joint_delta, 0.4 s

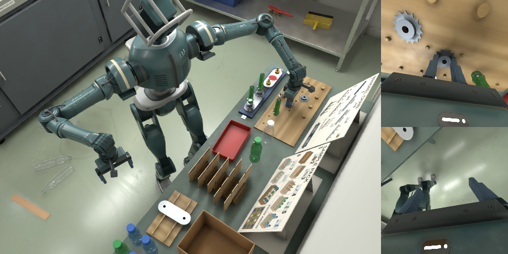R joints 66 87 -56 114 -87 100 -153, 356 -420 198, 0 0 -100, 0 -100 0, 110. L joints 79 80 -100 88 89 -70 28, 398 515 25, -1 0 -100, 35 -94 0, 29. Torso joints 431. Base. Camera 1091 -471 1350, -52 29 -80, 55 83 -6

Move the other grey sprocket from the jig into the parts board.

R501499500499500501500500 L500501500501500500500516 B500500500
